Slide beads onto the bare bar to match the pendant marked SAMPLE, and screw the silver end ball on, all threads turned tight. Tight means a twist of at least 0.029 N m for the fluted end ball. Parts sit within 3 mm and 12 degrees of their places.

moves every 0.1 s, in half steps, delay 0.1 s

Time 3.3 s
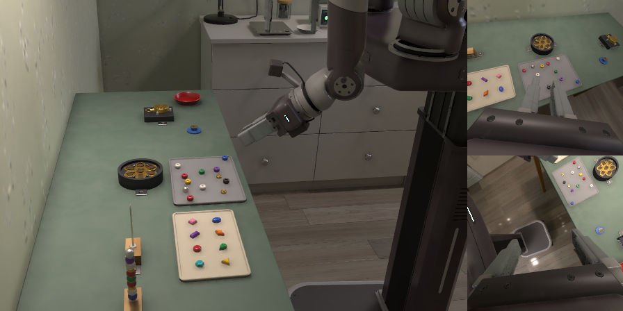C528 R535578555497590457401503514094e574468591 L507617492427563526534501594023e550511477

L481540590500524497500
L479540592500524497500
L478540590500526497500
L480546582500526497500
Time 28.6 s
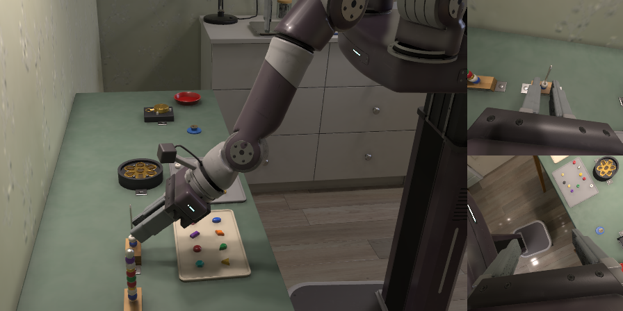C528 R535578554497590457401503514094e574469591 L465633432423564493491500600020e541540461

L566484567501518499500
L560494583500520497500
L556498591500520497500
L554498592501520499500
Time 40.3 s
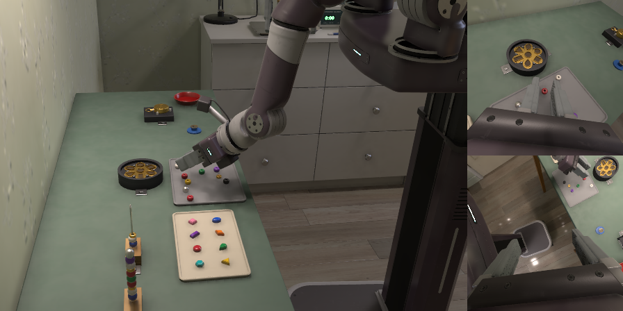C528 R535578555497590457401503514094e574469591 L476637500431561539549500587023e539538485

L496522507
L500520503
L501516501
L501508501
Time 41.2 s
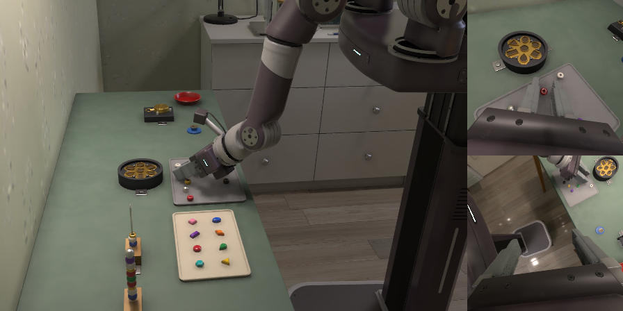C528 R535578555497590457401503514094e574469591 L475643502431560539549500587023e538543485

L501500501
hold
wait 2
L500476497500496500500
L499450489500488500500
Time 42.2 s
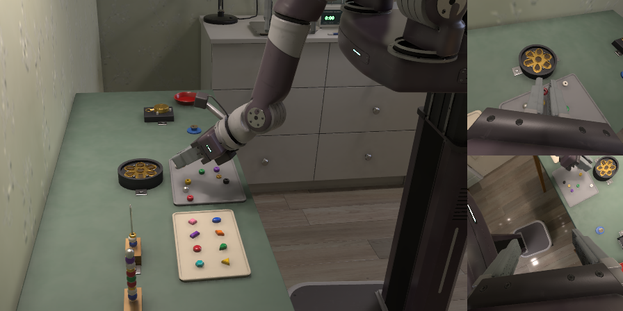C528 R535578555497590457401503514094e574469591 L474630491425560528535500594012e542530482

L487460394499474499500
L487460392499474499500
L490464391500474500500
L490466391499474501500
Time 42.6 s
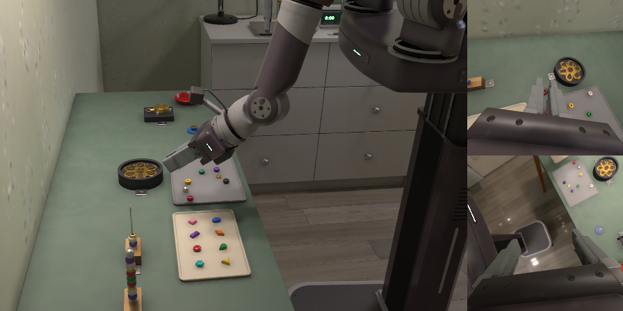C528 R535578555497590457401503514094e574469591 L472621468422561514518500598012e545524473

L490472389499474501500
L490478386500474500500
L487484392499474499500
L483488399499476499500
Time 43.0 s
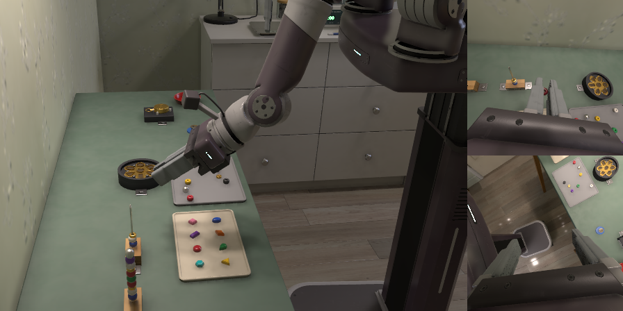C528 R535578555497590457401503514094e574469591 L469616444420560500499499600012e546523465

L475494432497484500500
L470500468
L480500490
hold
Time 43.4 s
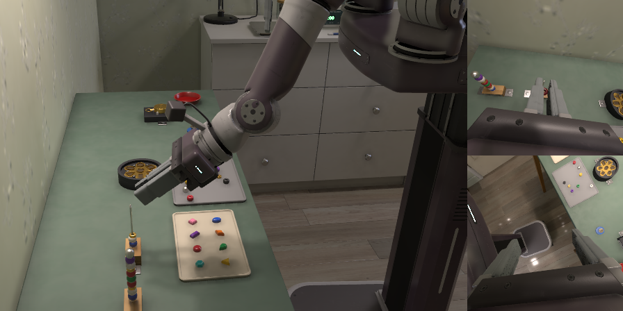C528 R535578554497590457401503514094e574469591 L464616431421561492490500600012e544526462

hold
hold
L501498501
L496498502
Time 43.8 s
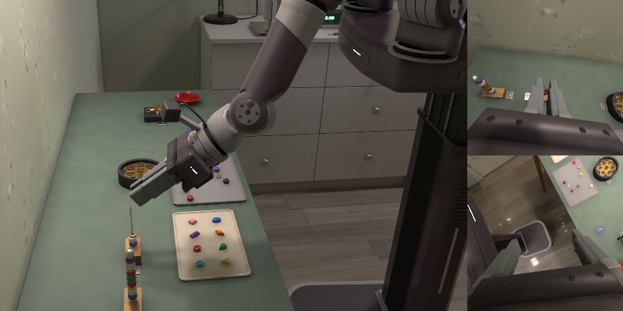C528 R535578555497590457401503514094e574469591 L464616431421561492490500600012e544526462

L492498500
L490498502
L492498503
L492496503
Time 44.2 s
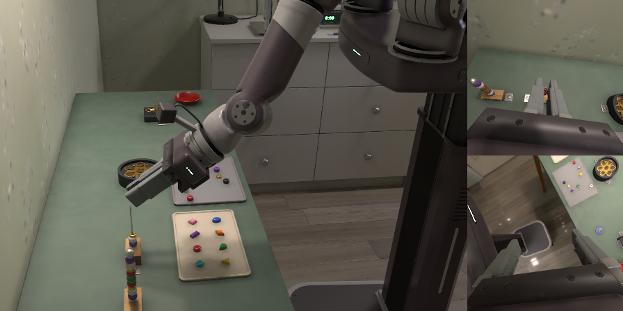C528 R535578554497590457401503514094e574469591 L462616431421561492490500600012e543527462

L490498502
L492500500
L493502502
L496504502
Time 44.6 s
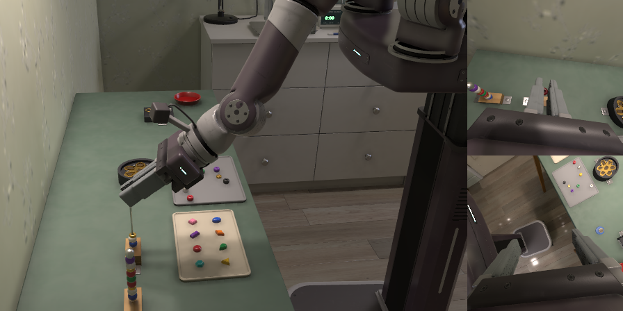C528 R535578555497590457401503514094e574469591 L459616431421561492490500600012e541528463

L500508503
L501508501
L501506501
L501502501
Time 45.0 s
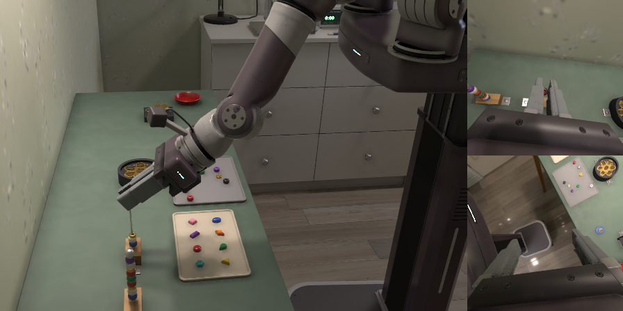C528 R535578555497590457401503514094e574469591 L459618431421561492490500600012e541530462

L503500503
hold
hold
L501512501
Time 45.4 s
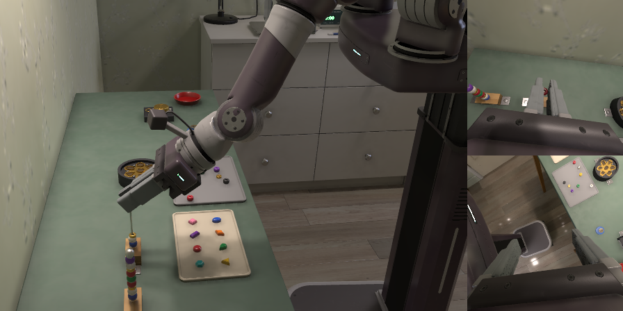C528 R535578555497590457401503514094e574469591 L459619431421561492490500600012e541531462

L501530501
L501538501
L501538501
L503534503
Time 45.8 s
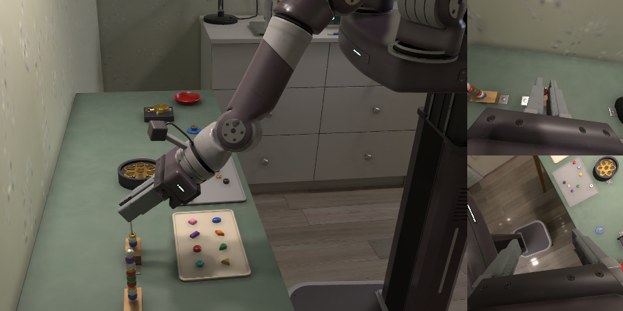C528 R535578554497590457401503514094e574469591 L459626431421561492490500600012e540538462

L504528501
L504518501
L501508501500500500511
hold
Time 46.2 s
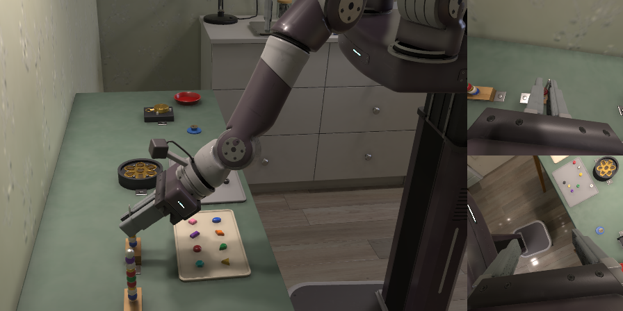C528 R535578554497590457401503514094e574469591 L459632431421561492490500600012e540542461

hold
L503498503
hold
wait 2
L521488503
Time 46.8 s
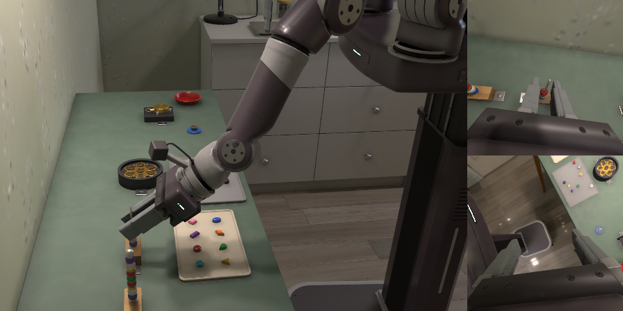C528 R535578555497590457401503514094e574469591 L459632431421561492490500600023e540542461

L543478509
L555472531500508500500
L555478555500516500500
L545488578501520499500
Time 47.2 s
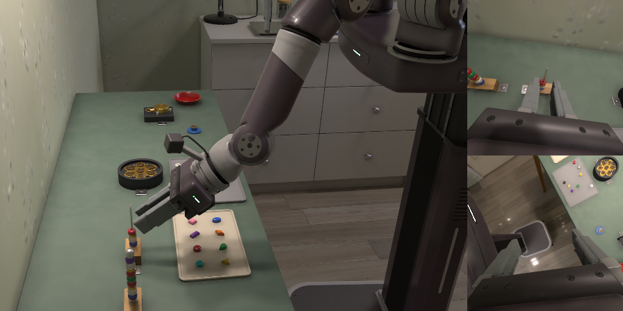C528 R535578554497590457401503514094e574469591 L468628436421561495494501600023e545534463

L533498597501520499500
L528502606500520500500
L528504606500520500500
L530504605501520499500
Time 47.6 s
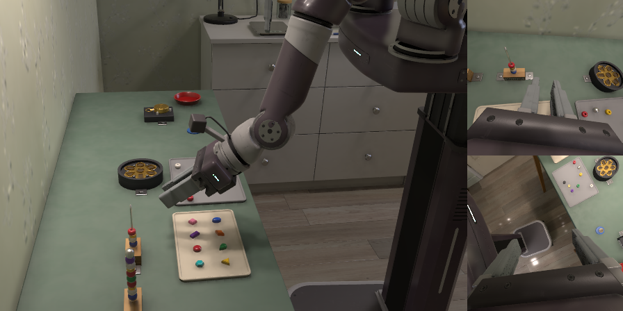C528 R535578555497590457401503514094e574469591 L475628456421561506508501600023e546530470

L531504606501522499500
L531502606501522499500
L530502605501520499500
L530502605500520500500
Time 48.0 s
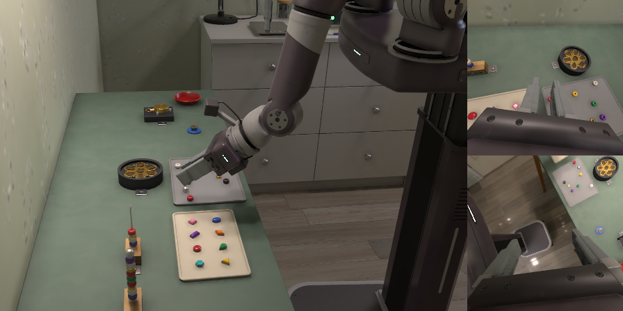C528 R535578555497590457401503514094e574469591 L480629478424563517522500598023e547528480

L530504605500520500500
L526510599501520499500
L522516590501520499500
L512524562500518500500
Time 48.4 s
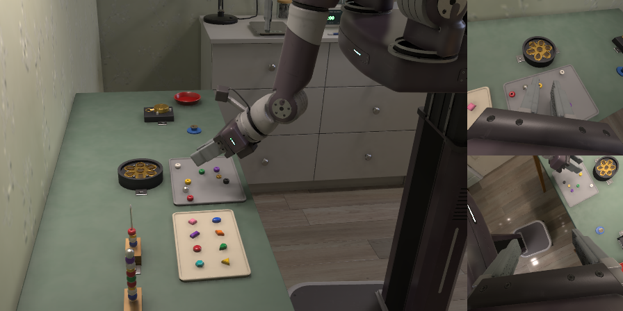C528 R535578555497590457401503514094e574469591 L486631499427563527535500594023e546528489

L500528530500512500500
L498518511
hold
hold
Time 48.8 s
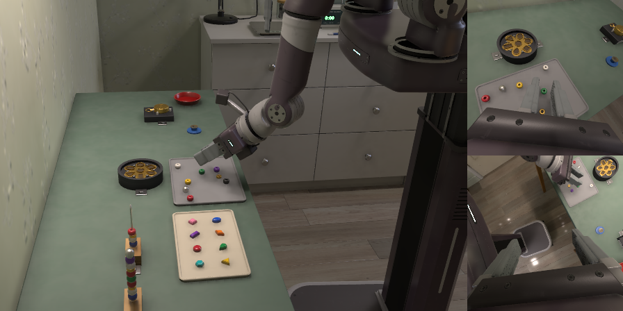C528 R535578555497590457401503514094e574469591 L486636506430564532542500591023e544532491

L503498500
L501502501
L496512504
L492520509
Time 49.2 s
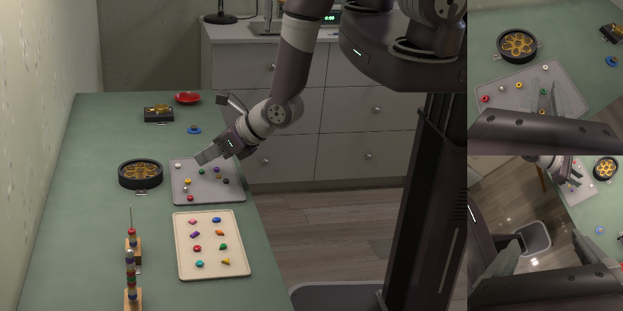C528 R535578555497590457401503514094e574469591 L486636506430564532542500591023e544534491

L492522509
L496520504
L499518501
L501516501
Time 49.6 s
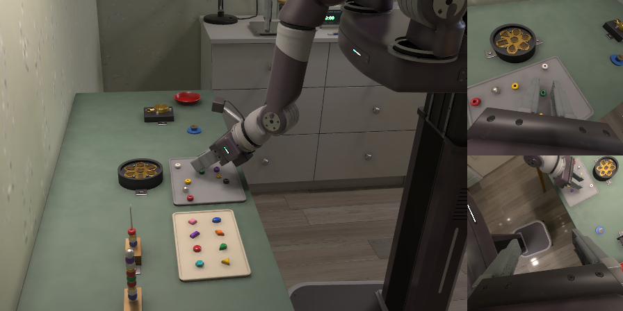C528 R535578555497590457401503514094e574469591 L484641507430564532542500591023e542538492

L503510500
hold
hold
hold
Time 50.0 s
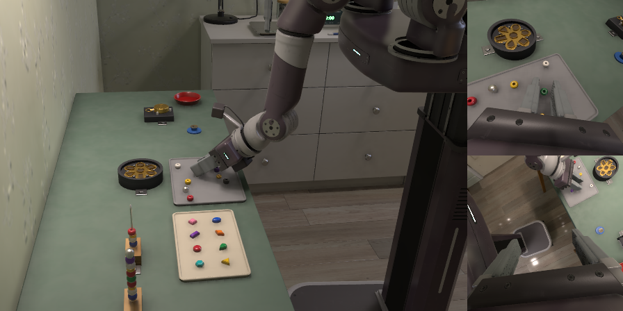C528 R535578555497590457401503514094e574469591 L484643507430563532542500591023e542540491

hold
hold
L501500501500502500477
hold
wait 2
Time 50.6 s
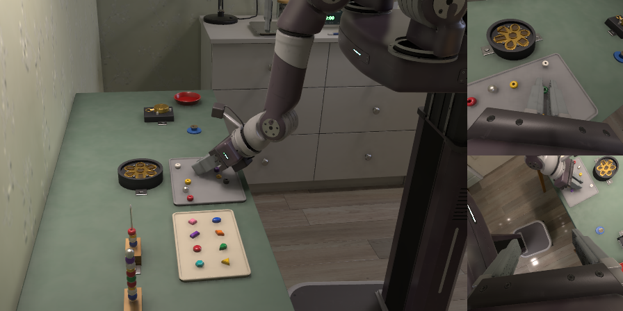C528 R535578555497590457401503514094e574469591 L484643507430563533543500590012e542540491

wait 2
L500476497500494500500
L498454490500490500500
L493440466500486500500
L487438440500482500500
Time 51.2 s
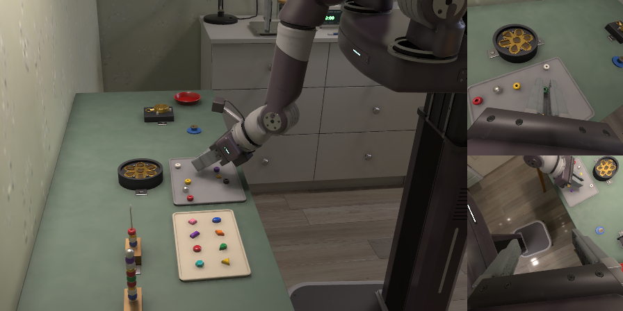C528 R535578555497590457401503514094e574469591 L483637505428563529538500593012e544532491

L483446417500480500500
L481456405500480500500
L478464399500480500500
L478464399499480501500
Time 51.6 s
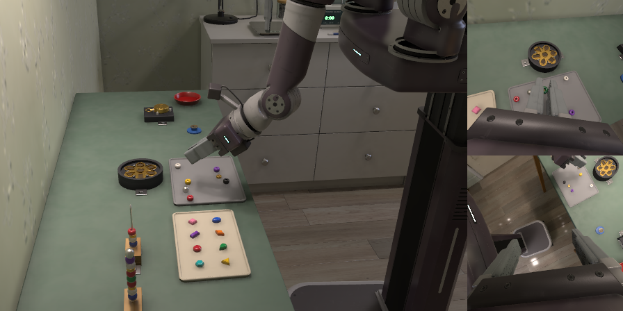C528 R535578555497590457401503514094e574469591 L480626487425563519524499597012e546524483

L479466401499480501500
L481468402500482500500
L481472399499482499500
L480476396499480499500
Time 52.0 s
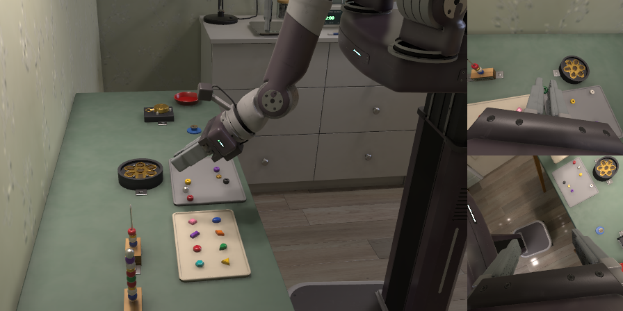C528 R535578555497590457401503514094e574469591 L475619465423563509511499599012e548521474

L478480396499480501500
L478482396499480501500
L476486401497480500500
L474490412499482499500
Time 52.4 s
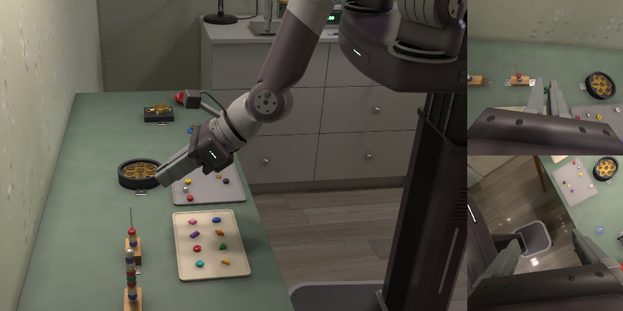C528 R535578555497590457401503514094e574469591 L471616445422563499498499600012e547521467

L470496443500488500500
L469500472
L480500493
hold
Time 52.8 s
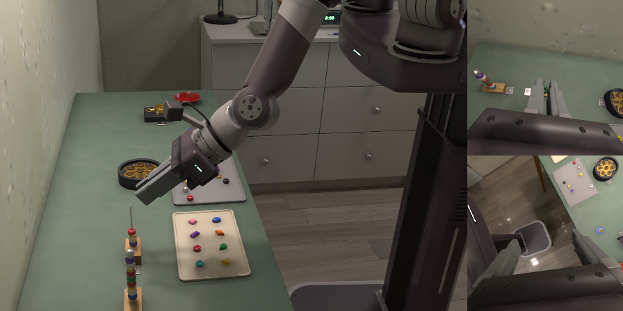C528 R535578554497590457401503514094e574469591 L465616431423563493490499599012e544525462

L500496503
hold
hold
L496498502
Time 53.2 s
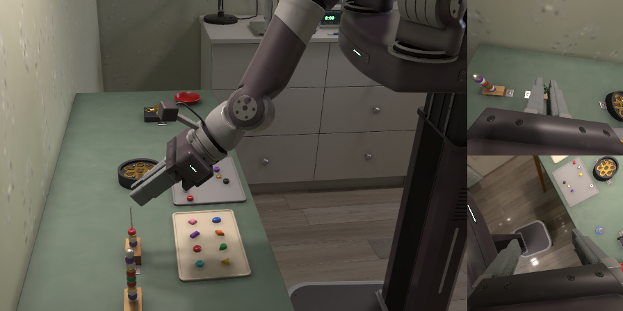C528 R535578555497590457401503514094e574469591 L464616431423563492490499599012e544525462

L493498502
L492500503
L492498503
L493496502
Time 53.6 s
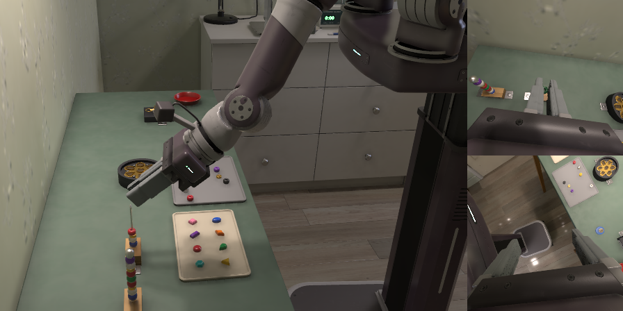C528 R535578555497590457401503514094e574469591 L462616431423563492490499599012e542526462

L492498500
L493500502
L493502502
L496504502
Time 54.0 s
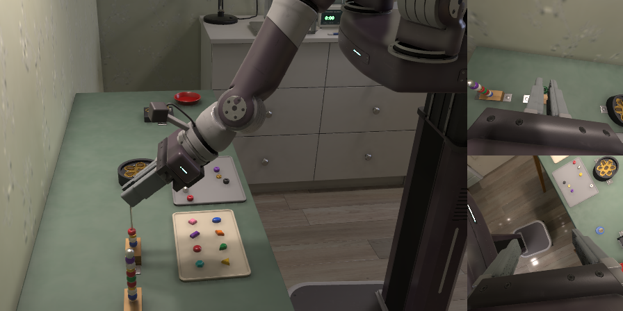C528 R535578555497590457401503514094e574469591 L460616431423563492490499599012e541527462

L500508503
L503508503
L501506501
L501502501
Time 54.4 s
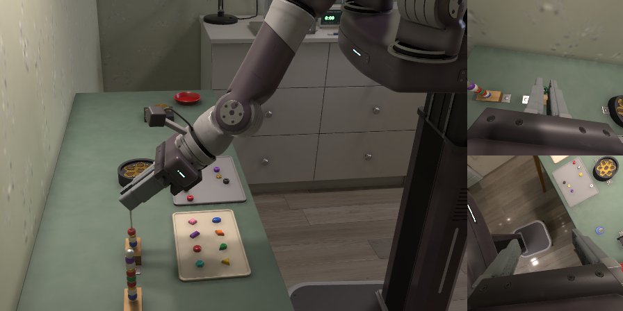C528 R535578555497590457401503514094e574469591 L460618431423563492490499599012e541529462

hold
hold
L503518503
L503538503
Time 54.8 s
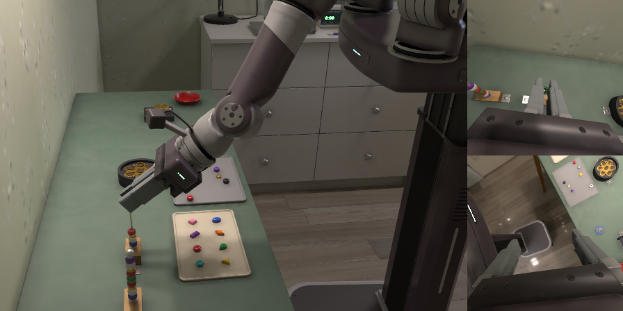C528 R535578555497590457401503514094e574469591 L460619431423563492490500599012e541529462

L501544501
L501538501
L503522500
L504508501499500501511
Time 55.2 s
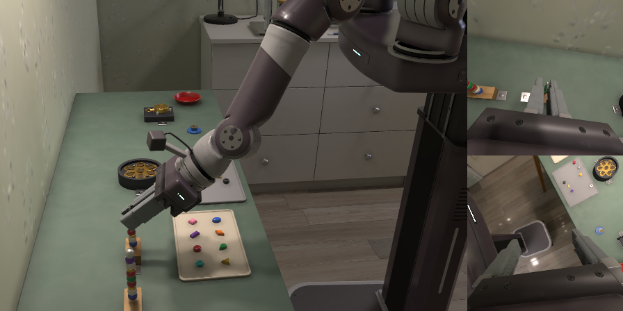C528 R535578554497590457401503514094e574469591 L459629431423563492490499599012e540538461

L503502503
hold
hold
hold
hold
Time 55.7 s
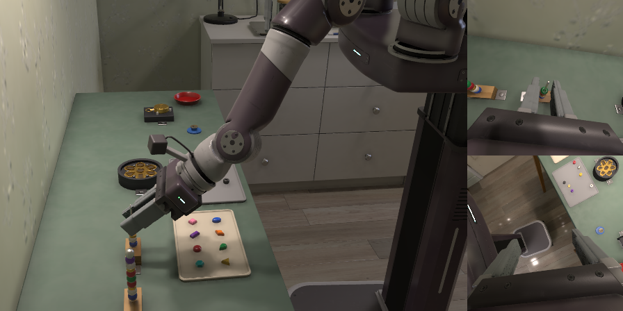C528 R535578554497590457401503514094e574469591 L460629431423563492490500599023e540539461

L521488503
L541478508
L555474525500506500500
L558480547500512500500
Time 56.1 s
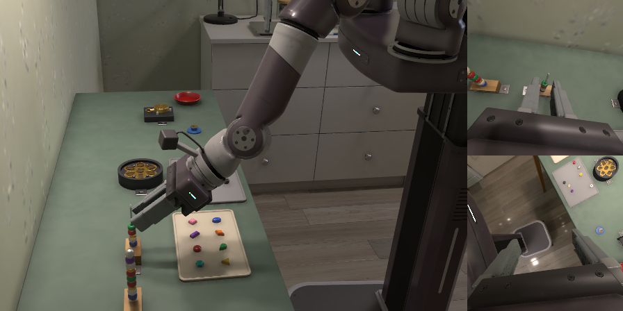C528 R535578554497590457401503514094e574469591 L465627432423563492490500600023e542536462

L550492570500514500500
L537504587500514500500
L533510597501516501500
L533512597501516501500
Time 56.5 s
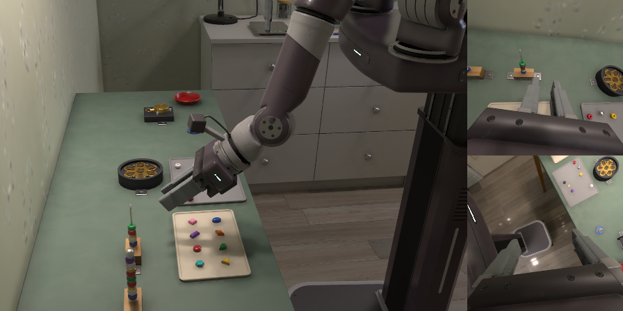C528 R535578554497590457401503514094e574469591 L475626448422563500500500600023e547529466

L532510596500516503500
L532512596500516503500
L530518589501514501500
L522524577501514501500
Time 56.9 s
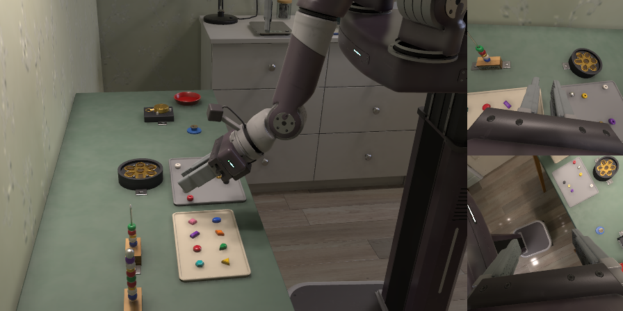C528 R535578555497590457401503514094e574469591 L482630470422562509512500599023e548530476

L508528551501512501500
L500528524500508500500
L498516509500504500500
hold
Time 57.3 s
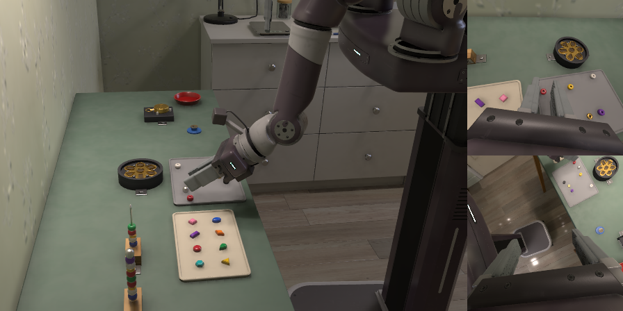C528 R535578555497590457401503514094e574469591 L482636477422562514518500598023e546534478

L503498500
L503498500
hold
L499502501
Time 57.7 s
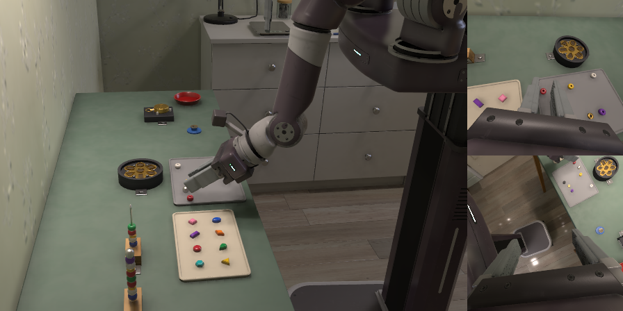C528 R535578555497590457401503514094e574469591 L482636477422561514518500598023e546534478

L496506502
L496506502
L497506503
L497506503
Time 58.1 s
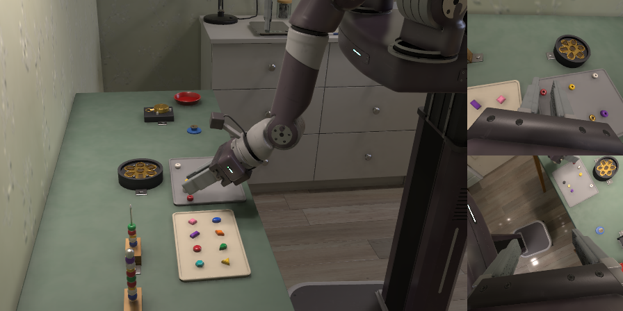C528 R535578555497590457401503514094e574469591 L481638478422562514518500598023e546536478

L497506503
L497508503
L499508501
L499506501
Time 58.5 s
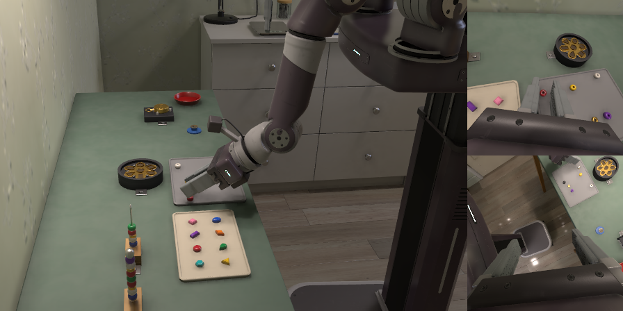C528 R535578555497590457401503514094e574469591 L480639478422561514518500598023e545538479

L500508503
L501508501
L501508501
L501508501
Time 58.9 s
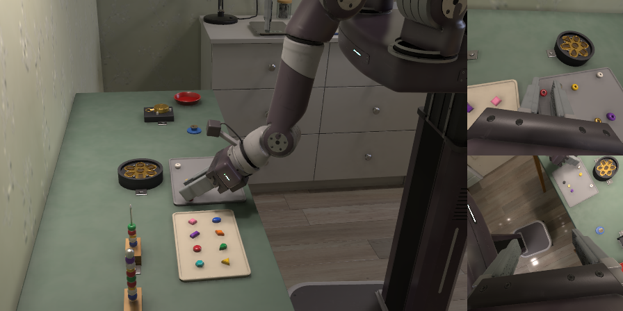C528 R535578555497590457401503514094e574469591 L480642478422561514518500598023e544540478

L501508501
L503508500
L501498501
L503498503
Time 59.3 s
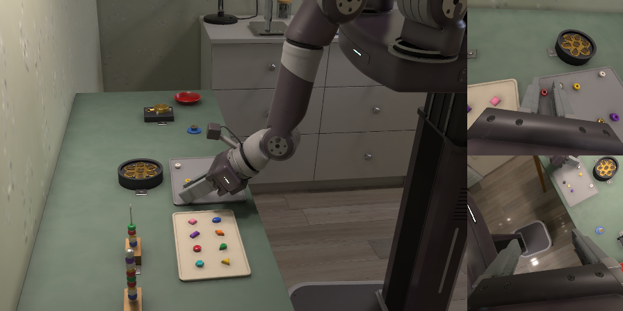C528 R535578555497590457401503514094e574469591 L480643478422561514518500598023e544541478

hold
hold
hold
hold
L503498500500500500477
